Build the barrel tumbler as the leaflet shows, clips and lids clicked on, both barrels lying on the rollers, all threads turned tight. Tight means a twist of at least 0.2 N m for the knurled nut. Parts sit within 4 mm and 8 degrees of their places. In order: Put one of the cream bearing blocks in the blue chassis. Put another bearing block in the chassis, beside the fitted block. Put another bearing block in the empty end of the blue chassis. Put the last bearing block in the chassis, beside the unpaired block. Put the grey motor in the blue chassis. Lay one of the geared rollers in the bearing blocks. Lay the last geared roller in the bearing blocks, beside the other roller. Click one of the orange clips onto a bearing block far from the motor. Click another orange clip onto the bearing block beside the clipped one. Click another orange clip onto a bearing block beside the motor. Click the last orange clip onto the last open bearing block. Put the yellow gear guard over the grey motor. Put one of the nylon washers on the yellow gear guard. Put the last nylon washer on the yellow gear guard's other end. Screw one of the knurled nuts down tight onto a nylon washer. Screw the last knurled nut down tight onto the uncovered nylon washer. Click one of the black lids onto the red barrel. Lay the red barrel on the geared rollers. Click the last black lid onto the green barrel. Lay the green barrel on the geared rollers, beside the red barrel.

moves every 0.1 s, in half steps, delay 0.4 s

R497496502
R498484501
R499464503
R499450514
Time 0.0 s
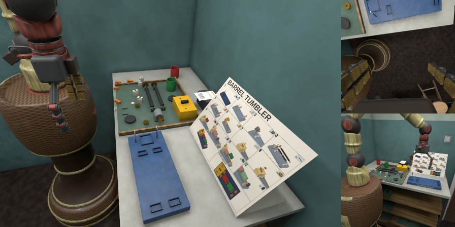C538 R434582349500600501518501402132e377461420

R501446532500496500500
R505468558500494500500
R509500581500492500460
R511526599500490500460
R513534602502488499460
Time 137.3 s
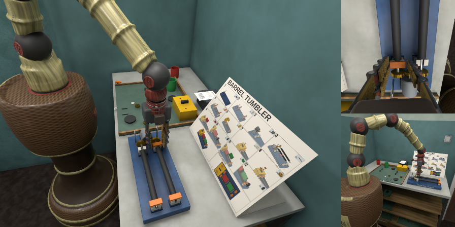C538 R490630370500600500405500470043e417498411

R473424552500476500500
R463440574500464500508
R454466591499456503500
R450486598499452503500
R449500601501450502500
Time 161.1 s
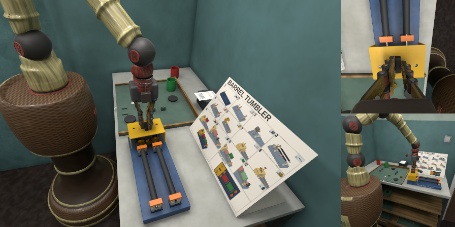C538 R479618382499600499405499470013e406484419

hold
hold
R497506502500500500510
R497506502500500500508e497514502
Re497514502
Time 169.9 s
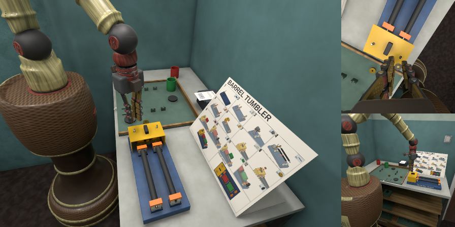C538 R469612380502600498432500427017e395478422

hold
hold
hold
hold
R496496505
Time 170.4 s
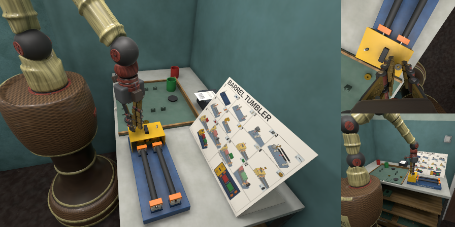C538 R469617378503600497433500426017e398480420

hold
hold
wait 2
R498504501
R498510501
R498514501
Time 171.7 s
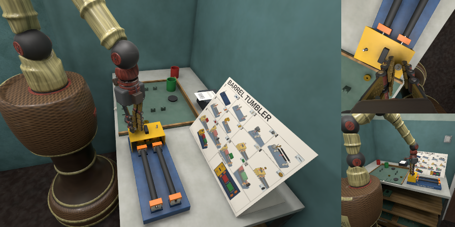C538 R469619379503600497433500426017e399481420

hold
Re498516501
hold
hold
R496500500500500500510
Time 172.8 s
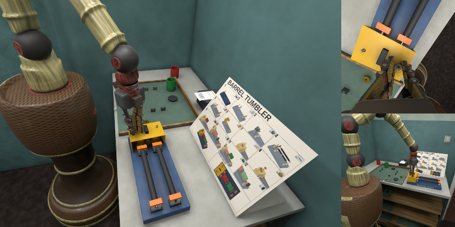C538 R469622379503600498432500426017e399483419

hold
R499482503
R499464503500502500500
R505458504500510500500
R509468506500518500500
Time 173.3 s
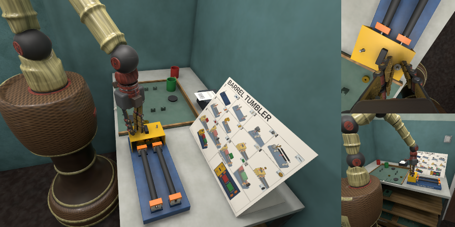C538 R469622378503600498432500426025e399483419

R518480506501526502500
R522492505503532501500
R523498507503536501500
R521496508503536501500
R521494508503534501500
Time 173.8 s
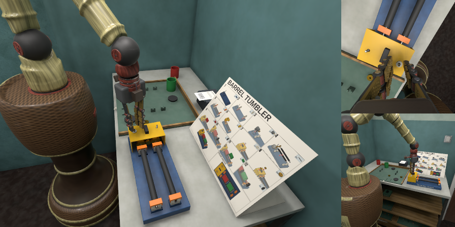C538 R470615379502600497426500433026e398481421

R521498508502534499500
R516510507500526500500
R508524505500518500500
R504528502
R501524502
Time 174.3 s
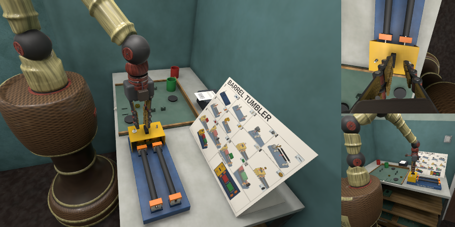C538 R477615381500600499409500459026e403483420

R497514502500500500500
hold
hold
R497494502500500500474
R498496501
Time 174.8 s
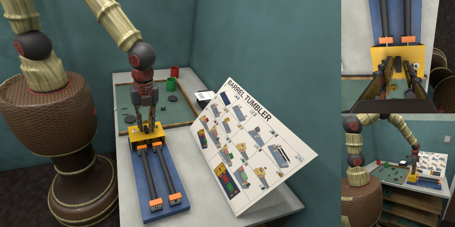C538 R479622381500600500405500470026e407486418

hold
hold
hold
hold
hold
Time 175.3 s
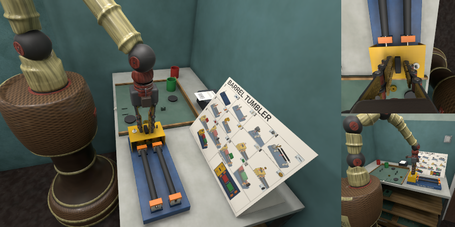C538 R479622381499600500405499470024e407486418

hold
hold
hold
R498494504
hold
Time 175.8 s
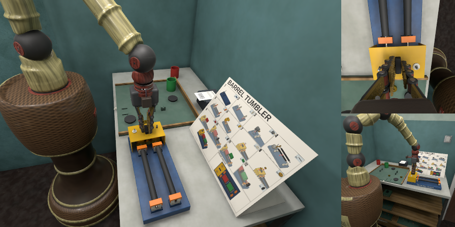C538 R479622381499600500405499470013e407486418

R499498503
R499502503
R498504501
R497502502499498498500
R497500502
hold
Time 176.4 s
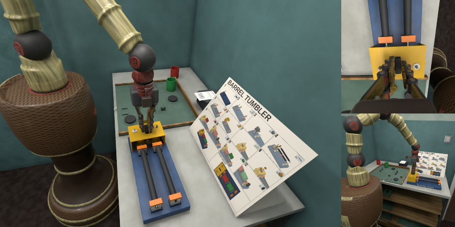C538 R479622381499600500405499470013e407486418

hold
R497498502500500500510
R497496502500500500509
hold
hold
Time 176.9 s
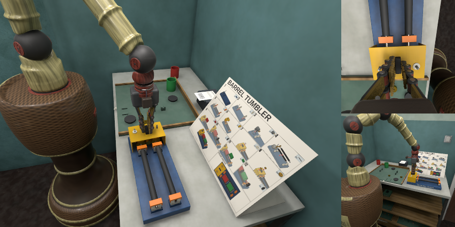C538 R479623382500600500405499469013e407487418

hold
R498496501
hold
hold
R498472501
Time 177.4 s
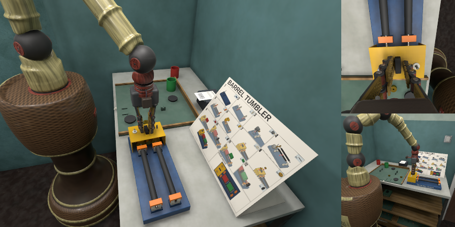C538 R479623382499600500405499469022e407486418

R497448502
R492430507499492498500
R484436517500480500500
R475458532500460500500
R467490541501446502500
R474504530501460502500
R490500511500484500500
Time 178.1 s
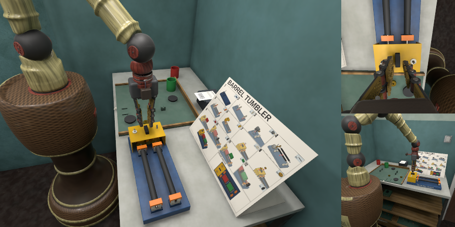C538 R479613382500600499406500465022e403483420

hold
hold
R497496502
R497496502500500500500
hold
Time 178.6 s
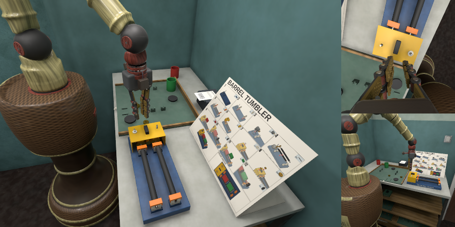C538 R474610388500600500420500440022e397479425

hold
R494498506500496500504
R480504524500470500500
R463512543500442500500
R453516554500428500500
R453516554500426500500
R455516553500428500500
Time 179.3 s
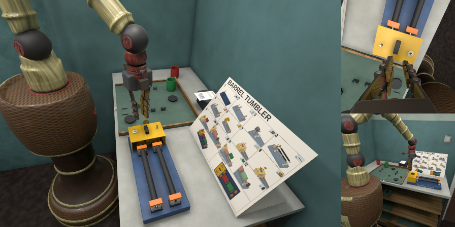C538 R473611389500600500422500437022e396478425

R455518553500428500500
R455516553501426502500
R455516553499426503500
R455516553500426500500
R453518554500426500500
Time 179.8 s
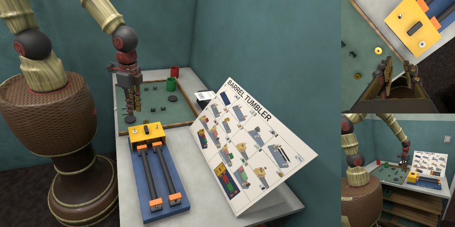C538 R462616403500600500475500403026e388476431

R454516551501428502500
R454516551501428502500
R455518553501426502500
R455518553500426500500
R454516551501428502500
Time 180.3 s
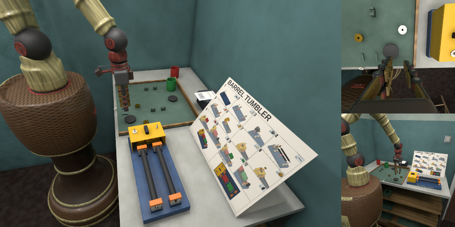C538 R451621417501600499542499409026e381475437

R456516550501428502500
R457518552503426501500
R457518552503426501500
R454516551501428502500
R456518548500432500500
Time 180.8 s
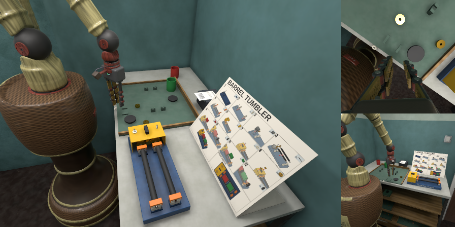C538 R439626430500600499589500454026e375474441

R468532536502450499500
R480544521503468498500
R491536508502486492500
R498514501503496482500
R496498498503500477500
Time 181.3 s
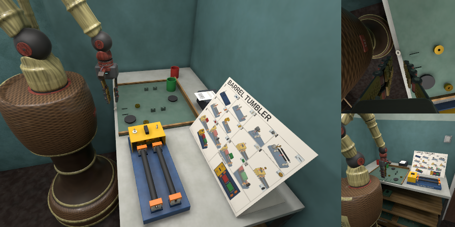C538 R428631444500600498598500517026e372475443

R493496497503500477500
R497496499502500480500
R500496500502500480500
R502496499503500477500
R499498498503500477500
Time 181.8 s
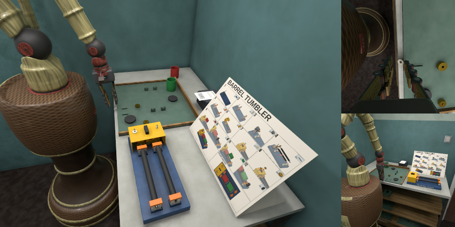C538 R427638445513599500596488527026e368477443

R496496498501500478500
R496496498501500478500
R498500497505500481500
R498504497510498485500
R496510498515496491500
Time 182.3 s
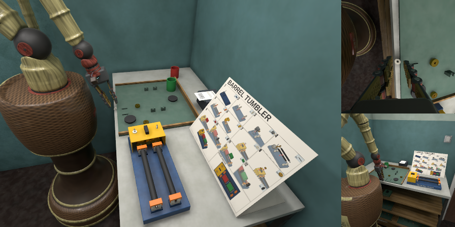C538 R427638446532595502591469527026e355480443

R498516504520496495500e355646539
R502514508520496498500e430588535
R487524510515496502500e494528525
Re540478504
Re546474495
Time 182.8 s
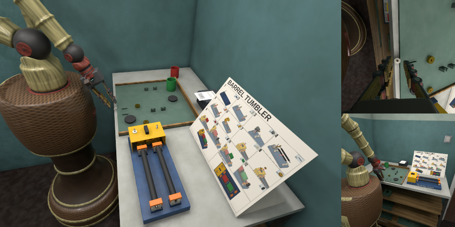C538 R425639445541591504588459526026e327499444

R438560505e537482496
Re535486495
Re532488495
Re532492495
Re530494496
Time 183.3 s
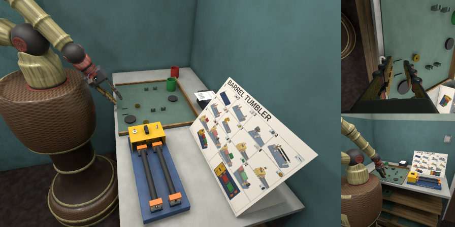C538 R435632445548587512583450525026e329497446

Re528494497
hold
hold
hold
hold
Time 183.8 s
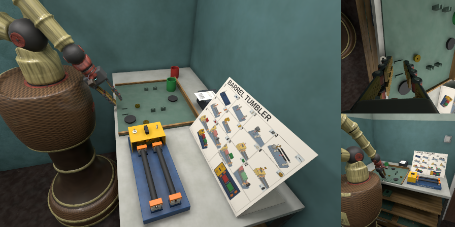C538 R434634445548587512583451525026e336493445

hold
hold
R499498498500500500500
hold
hold
hold
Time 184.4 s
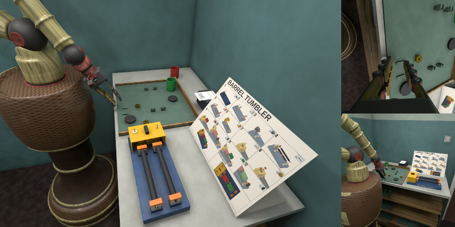C538 R433634445548587512584451525026e336493445

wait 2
R496500500
R495498503501500502500
R495494508504498502500
R501486513504498502500
R506482517504498502500
R509478523505498504500
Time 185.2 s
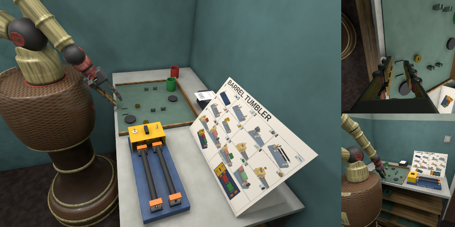C538 R434634446548587512584451525026e336493445

R505478527508496505500e509482492
R504476533509496506500
R501476537507496508500
R502474541508496509500e518476491
R501476544509496511500
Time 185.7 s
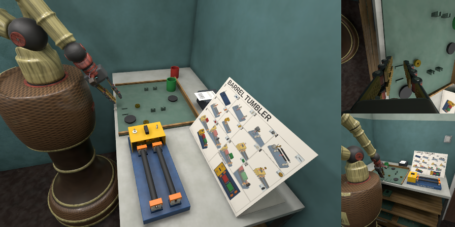C538 R433632450545588515585453524026e339489444

R497474546507496512500
R496474547506496513500e527474495
R497474549507496515500
R495476550505496516500
R493478551503496517500e537476503
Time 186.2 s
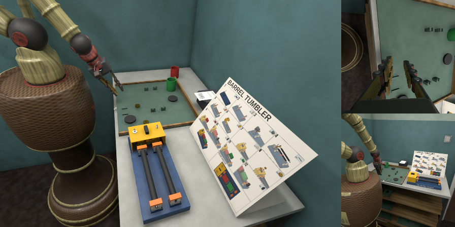C538 R433626461536591523588459524026e347479442

R495478550500498516500
R494476548500498516500
R492480549498498515500
R495484550497498514500e538484517
R494486548495498515500
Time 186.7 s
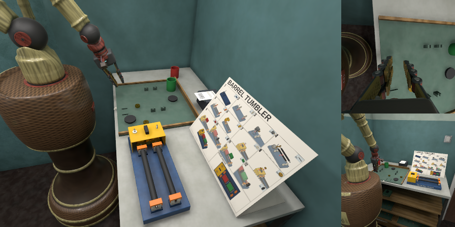C538 R432621475522594525592472526026e357472442

R495486545494500513500
R494488544493500511500
R496490544492500510500
R497492542491500508500
R496494540491502508500
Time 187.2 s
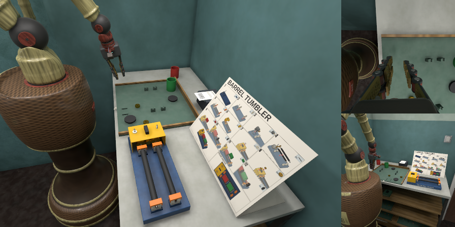C538 R431617487510597522595484528026e366467446

R497494537491502505500
R498496536490500503500
R498498532492500502500
R499498529494502501500
R497498525494502501500
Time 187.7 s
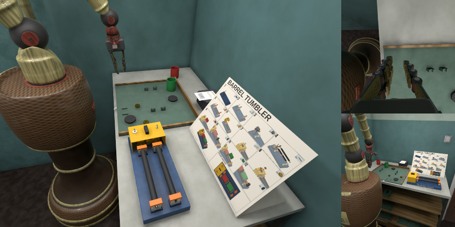C538 R430616498502599512596495528026e375465454

R498498524493500500500
R497500518
R499498514497502499500
R498498508497502499500
R499498505
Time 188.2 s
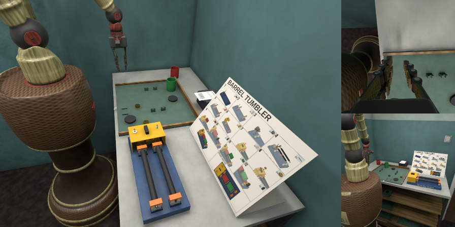C538 R431615507500600504596499527026e379466461

hold
hold
R498496497
hold
hold
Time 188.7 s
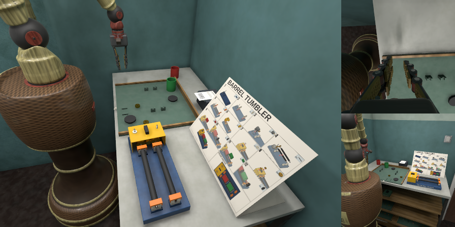C538 R431616511500600500596500526026e381467465

hold
hold
R499498494
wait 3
B500499500
B500492500
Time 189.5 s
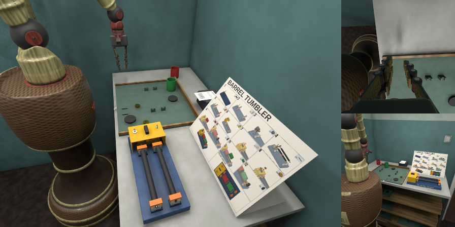C538 R430616511500600500596500526026e381467465

B499480500
B498468500
B497457501
B497447501
B497440501
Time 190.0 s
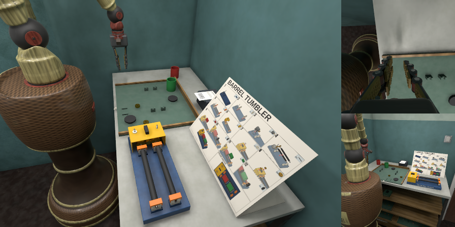C538 R431616508500600499596500526026e381466461

B497436500
B497435500
B496435500
B496439501
R497496499 B497445501
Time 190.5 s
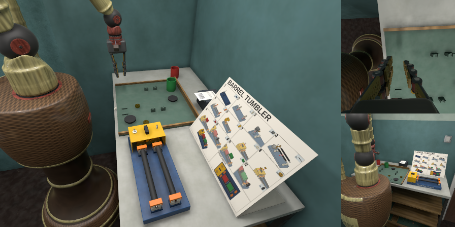C538 R434616479500600500596500527026e385466433

B498454500
B498464500
B499477500
B499489500
hold
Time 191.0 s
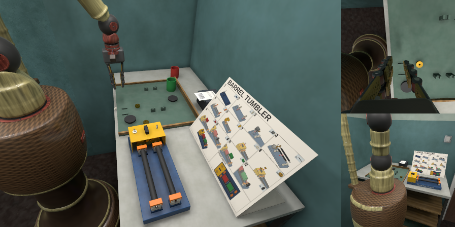C538 R438616449500600500596500527026e389467404

hold
hold
hold
hold
R497502490494502494500e494514501
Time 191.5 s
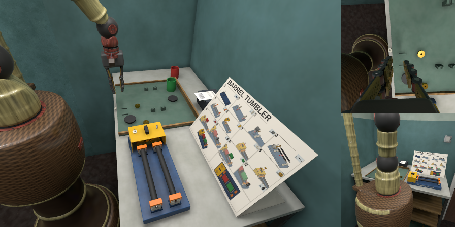C538 R439616444500600500596500527026e390467398

R493510488488504491500
R491514485484504489500
R493512485485504486500
R494516483483504484500
R495514484485504483500
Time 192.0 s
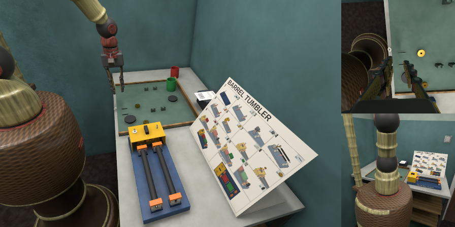C538 R438618442503600496597498525026e388468398

R494514487489504481500
R494514487490504480500
R494514490492502479500
R495512491495500477500
R495514496498498478500
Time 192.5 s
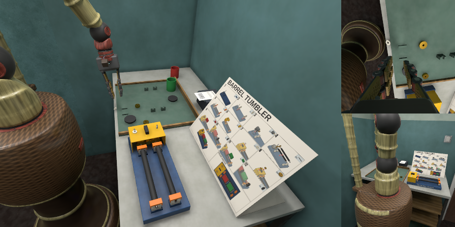C538 R438622439517597482597488523026e387471402

R493514497503498477500
R492514502505496478500
R490514503508494479500
R488516507512494481500
R486518508515492486500
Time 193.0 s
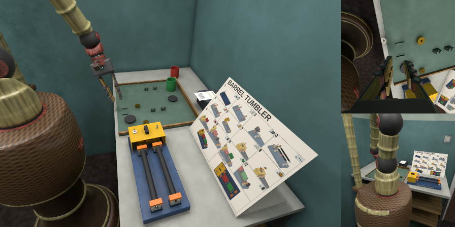C538 R437626438536591478592469523026e382476403

R482518509517490490500
R480518510518490491500
R477518512520490495500
R474518511521490499500e486516469
R471520510521490504500e490510476
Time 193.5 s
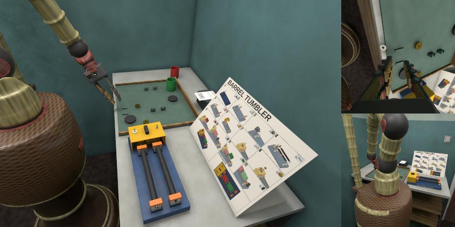C538 R434631440551586490585453525026e376483397

R471520510520490506500e492510479
R478524506513492506500e497514490
R485524502508496505500
R494516501504498502500e506508510
Re502502508
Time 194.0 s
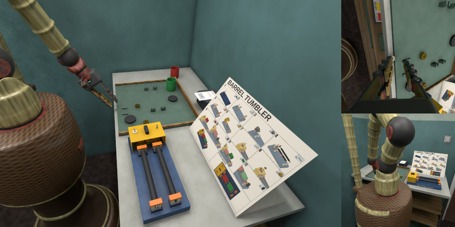C538 R428637444551585510582448523026e372488390

hold
hold
hold
hold
R504506500
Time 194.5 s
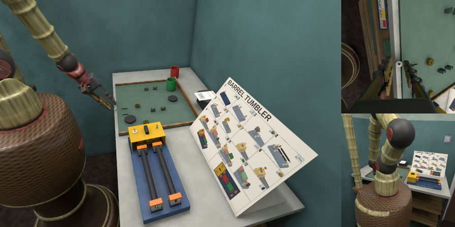C538 R426641445549586514583449523026e372490390

R512514500
R513516502
R511514503
R507510500
R503508498
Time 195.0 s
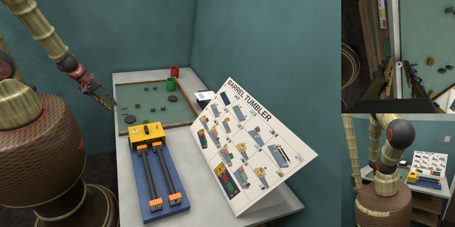C538 R428643445549586514583449523026e373491391

R502504499
R499502498
hold
R499502498500500500487
hold
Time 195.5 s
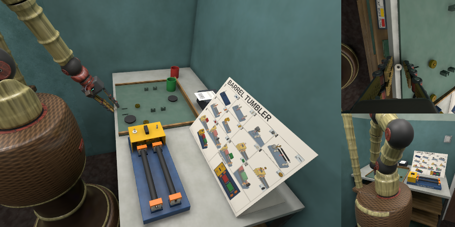C538 R430646446550586514583448523026e374494392

hold
hold
hold
hold
hold
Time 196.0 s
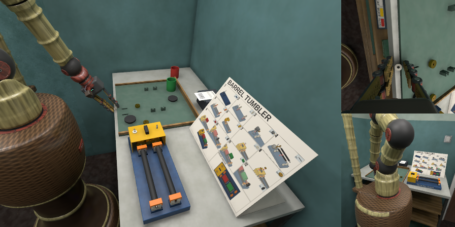C538 R430646446550585514582448522026e374494392

hold
hold
hold
hold
R502504499499500503505
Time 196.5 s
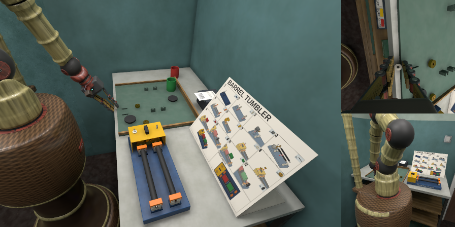C538 R429645446551585514582448522018e374494392

hold
hold
hold
hold
hold
hold
